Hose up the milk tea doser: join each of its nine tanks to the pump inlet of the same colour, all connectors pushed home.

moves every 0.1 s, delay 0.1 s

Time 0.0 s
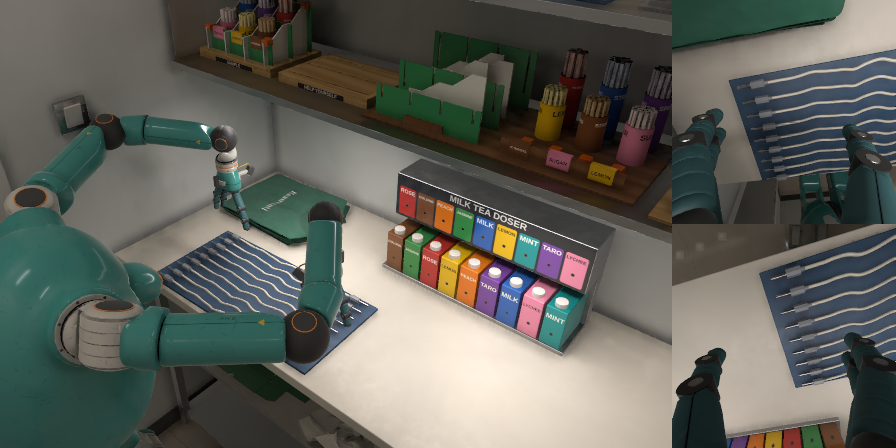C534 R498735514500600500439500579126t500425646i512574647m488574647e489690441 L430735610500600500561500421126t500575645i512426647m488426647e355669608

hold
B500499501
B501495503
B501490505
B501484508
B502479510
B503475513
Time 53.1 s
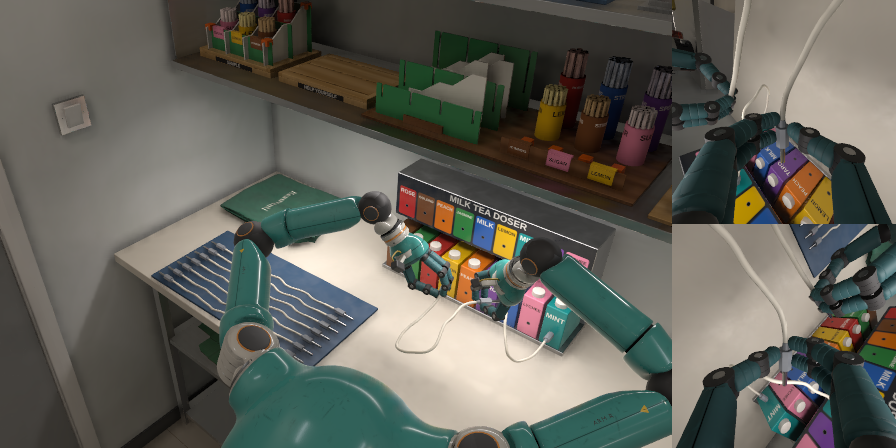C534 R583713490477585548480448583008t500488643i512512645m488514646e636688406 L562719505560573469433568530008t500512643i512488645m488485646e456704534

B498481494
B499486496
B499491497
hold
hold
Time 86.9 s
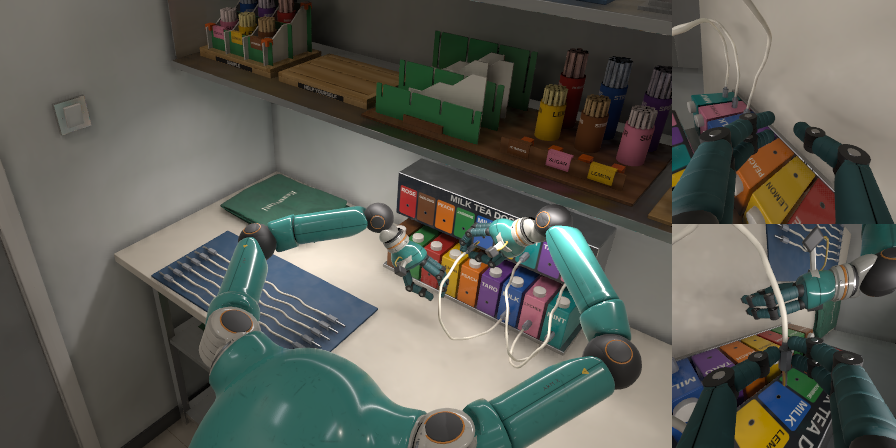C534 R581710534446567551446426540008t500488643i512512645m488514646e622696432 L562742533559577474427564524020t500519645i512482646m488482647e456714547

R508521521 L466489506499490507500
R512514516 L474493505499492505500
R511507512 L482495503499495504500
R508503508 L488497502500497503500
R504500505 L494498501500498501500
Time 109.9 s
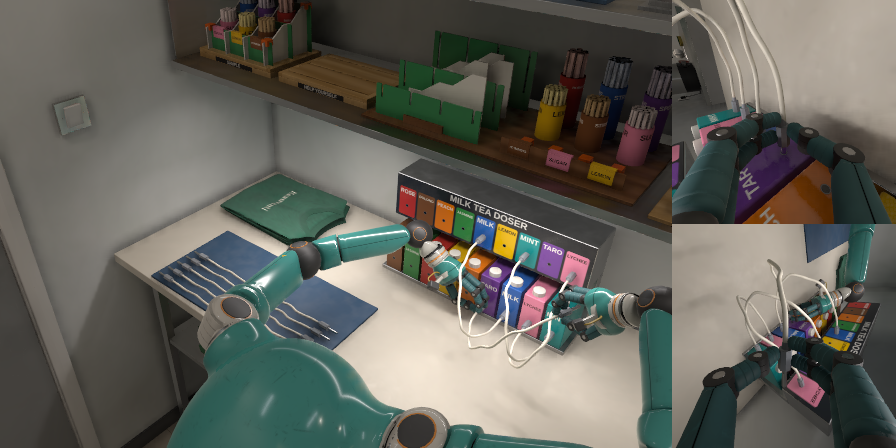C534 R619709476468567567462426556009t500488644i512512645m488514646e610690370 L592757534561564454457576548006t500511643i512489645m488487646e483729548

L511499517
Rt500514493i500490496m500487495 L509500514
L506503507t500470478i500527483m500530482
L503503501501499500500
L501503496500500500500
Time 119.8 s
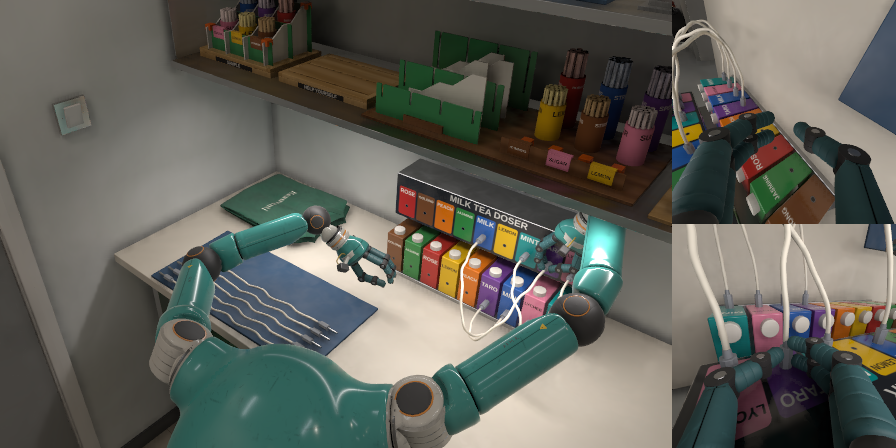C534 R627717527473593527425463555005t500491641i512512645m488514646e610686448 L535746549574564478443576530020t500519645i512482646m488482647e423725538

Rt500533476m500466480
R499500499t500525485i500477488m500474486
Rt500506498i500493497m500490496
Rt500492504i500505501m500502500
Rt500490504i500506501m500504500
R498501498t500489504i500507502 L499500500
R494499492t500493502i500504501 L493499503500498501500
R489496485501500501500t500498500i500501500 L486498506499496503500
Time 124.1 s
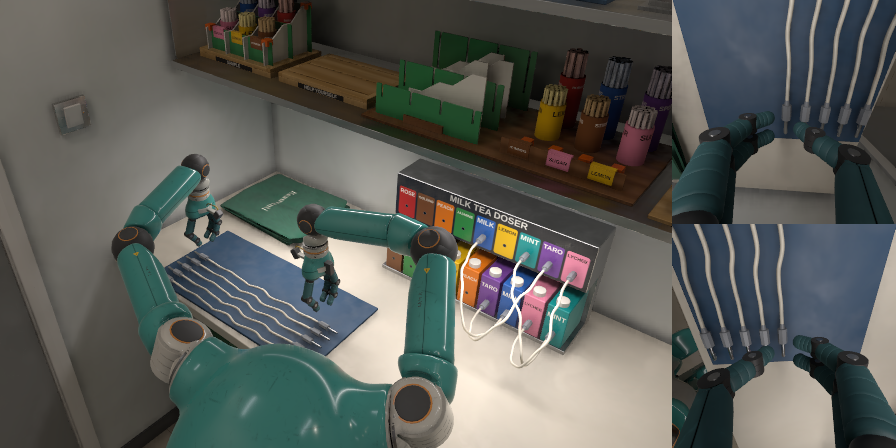C534 R494749531506600496563499577020t500481645i512518646m488518647e552680491 L410749600495600505436501423020t500519645i512482646m488482647e389703527

R501514499 L501511500
R500507500 L500505500
R500505500 L500503500
L500501500
hold
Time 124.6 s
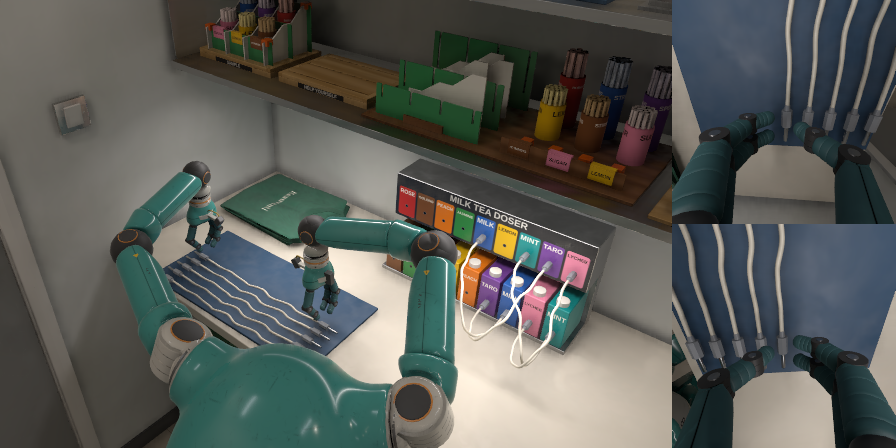C534 R495755531506600496563499577020t500481645i512518646m488518647e553683493 L410754600495600505436501423020t500519645i512482646m488482647e388704526

hold
R500505501 L500508500500499500500
R501511502 L501517500500498500500
R500514501 L501518500
R500512500 L501513500
R501511500 L500510500
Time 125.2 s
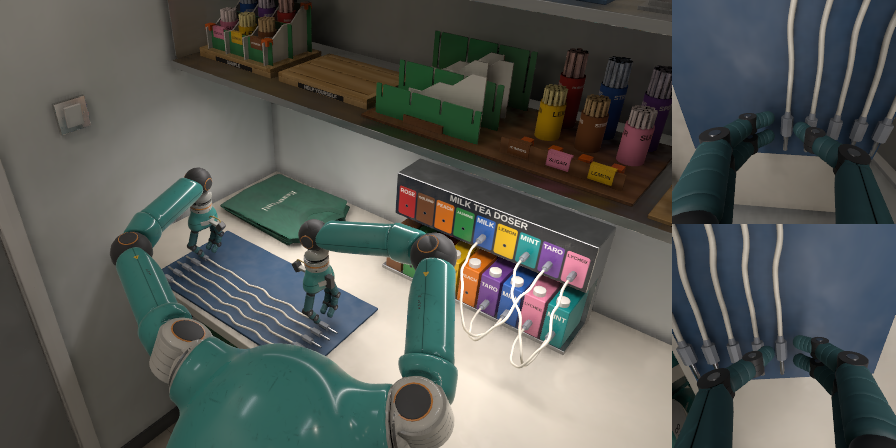C534 R495758531506600496563499577020t500481645i512518646m488518647e553685493 L411759600495600505437501422020t500519645i512482646m488482647e387707526

R501510501 L500510500
R500510501 L501510501
R500509501 L501509502
R501506501 L500507501
hold
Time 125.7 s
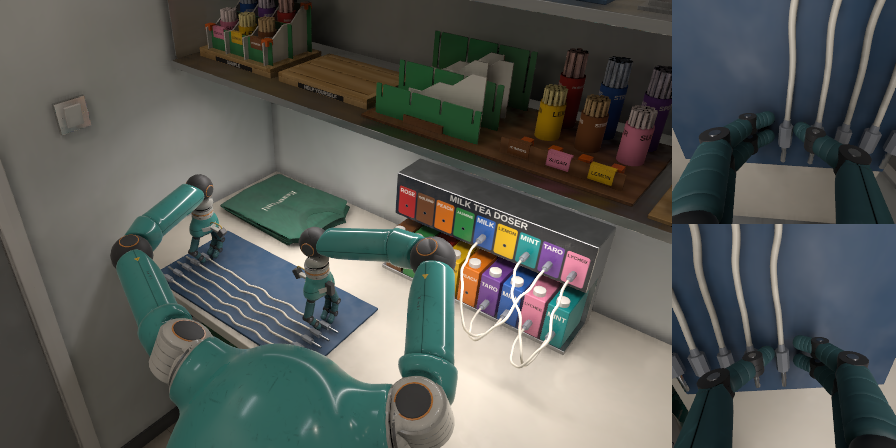C534 R495763531506600497563499577020t500481645i512518646m488518647e553688494 L411764600495600505437501422020t500519645i512482646m488482647e387708527

Ri500500501 Lt500496499i500503499m500504499
Lt500489496i500509497m500509497
Rt500504499i500498500m500496499 Lt500482493i500514496m500514495
Rt500511496i500493498m500491497 Li500512496m500512495
Rt500517493i500488496m500487495 L500504501
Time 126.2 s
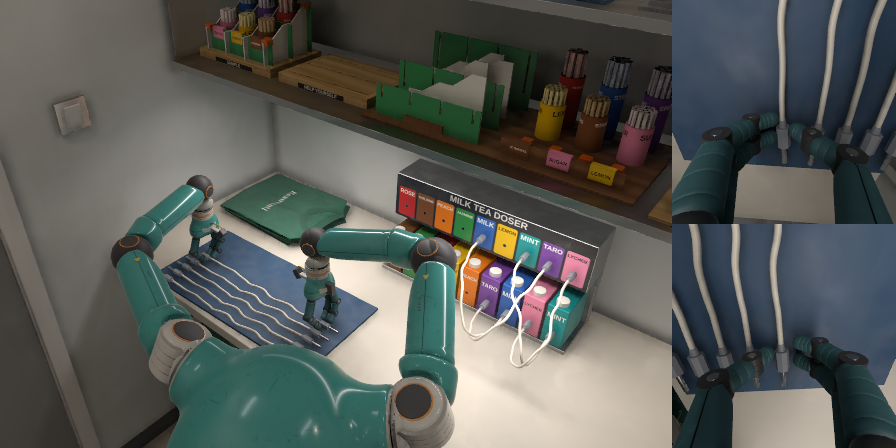C534 R495763531505600497563499577020t500481645i512517646m488517646e553688494 L411764600495600505437501422009t500513643i512488644m488486645e387709527

Rt500515494i500488496m500488495
hold
hold
Rm500488496
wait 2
R500498499500498500500 L500494501500503499500
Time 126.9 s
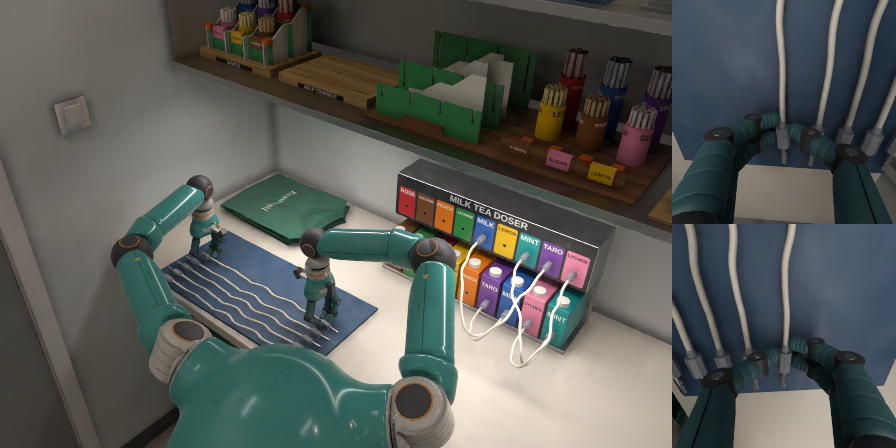C534 R495764532506600497563499577009t500488643i512512644m488514645e553688494 L411764600496600505437501422008t500513643i512488644m488486645e387709527

R500490499501497500500 L499481501500506497500
R500480500503496499500e499485495 L499465500501508495500
R500473499504495499500e500481493 L501456498501510493500t500493498i500505499m500508498
R500470499504494500500e502481492 L509454492501513492500
R501468499504494500500t500508497i500495499m500492497 L520457486501515491500
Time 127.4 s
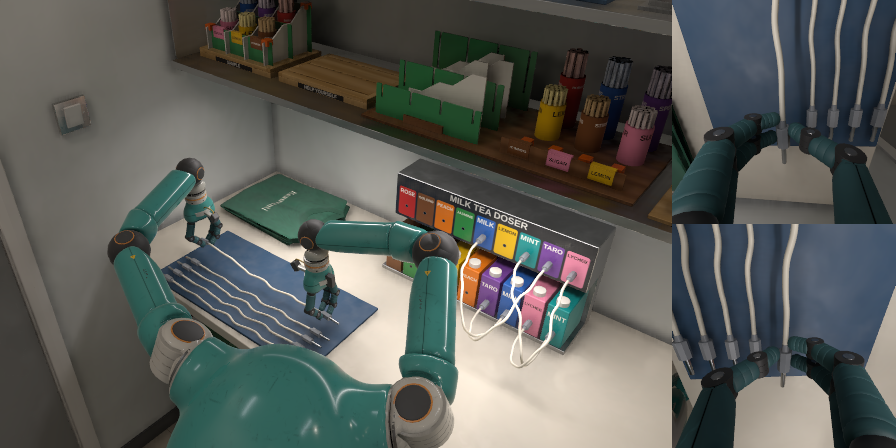C534 R495754531507600502557495582009t500487643i512512644m488513646e554683492 L412748599505600506427508432009t500513643i512488645m488486646e386705526

R504468498505493499500 L531465479501514491500t500492497i500506498m500509497
R507470496506491499500 L538474474502513491500e490492492
R510474494506491500500 L541481471502512491500t500490497i500507498m500510497e490493492
R512477492506491500500 L544485470501511491500t500488495i500508497m500511496e493495494
R514481491505490500500 L545490470501511492500t500490496i500507498m500510497
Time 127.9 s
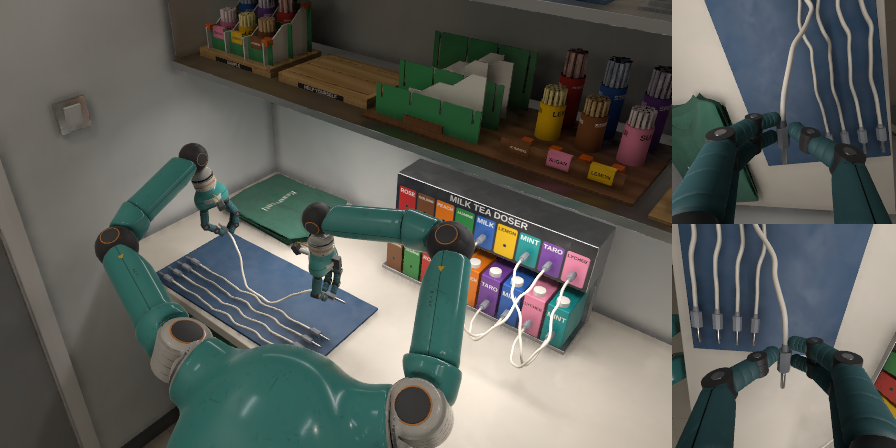C534 R499738530506599513544485588009t500487643i512512645m488513646e559673486 L431733587523597506415524453009t500513644i512488645m488486646e382699522

R515483491506490500500 L544491470501510492500t500488495i500509497m500512496
R517486490506491500500 L544493470501510493500t500486494i500510496m500514495
R518487489505491500500 L545493470501510493500t500485493i500511495
R518488490505490500500 L545495470501509492500t500490496i500507497m500511496
R518489490505490499500 L545495470501509492500e507500505
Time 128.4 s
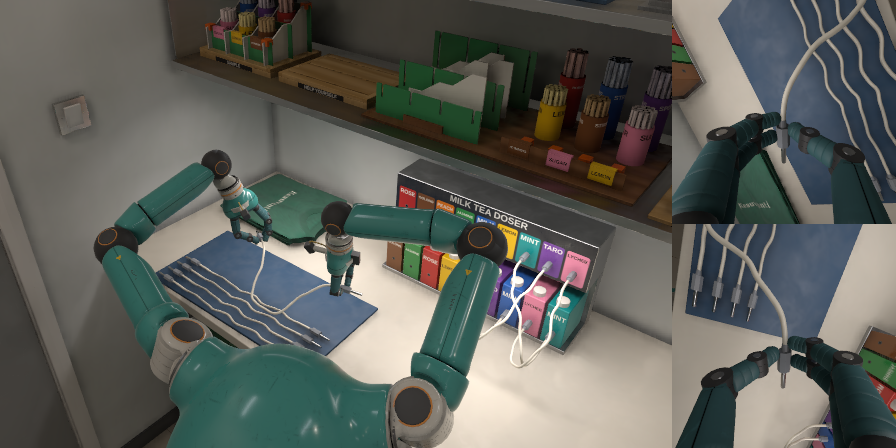C534 R508730524502597525527475593009t500487643i512512645m488513646e572668478 L457728570537593503412537471008t500513644i512489645m488486647e381699521

R518490489506491499500 L544494470501510493500e509499506
R519490488506491500500 L545494470501510493500e513501509
R520491488505490500500t500510497i500494498m500491497e526499476 L545494470501509493500e515503511
R520492488505490500500t500511495i500493497m500489496 L544495470501509493500e517503511
R520492488505490500500t500513494i500491496m500487495 L545495470501509492500e521502512
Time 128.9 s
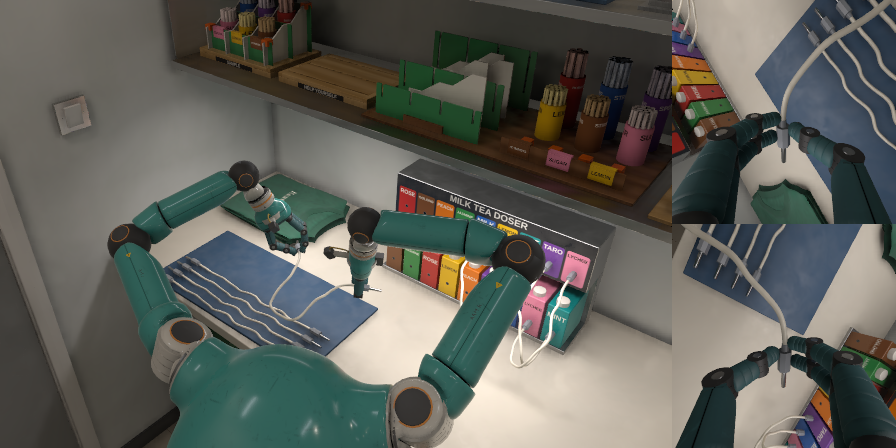C534 R518724518497593536509465593009t500487644i512512645m488514646e586668467 L482725553549587498414549487008t500513644i512489645m488486647e387700525

R520492488505491500500t500514494i500490496m500486495 L545494470501509492500
R520492489505491500500 L544494471501510493500
R520492489505491500500 L544495471501510493500
R520492488505490500500 L545495470501509493500
R519493488505490500500 L544494471501509493500e531501510
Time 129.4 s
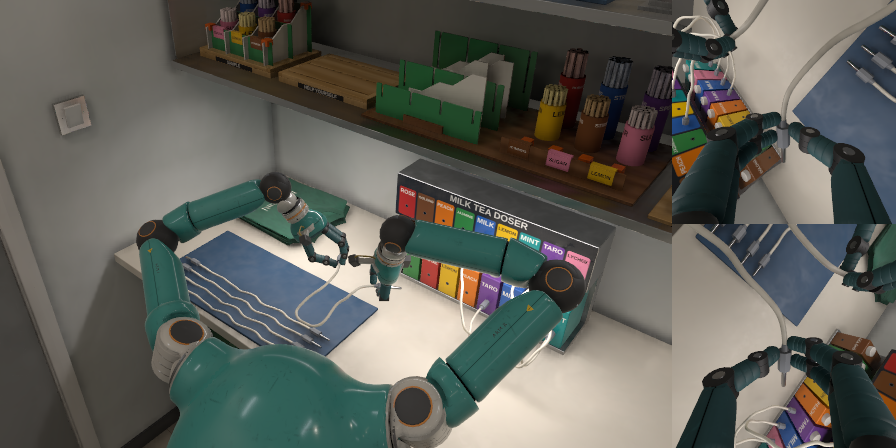C534 R529719512489589544493455589008t500487644i512511645m488513646e600671452 L507722536560580489420560504008t500513644i512489645m488486647e401702533

R516494490505492500500 L537495475501508494500
R513495493504494500500 L529497480501506495500
R509496495502496500500 L521498486501504496500
R506497497501497500500 L514498491500503497500
R503499498 L507499496
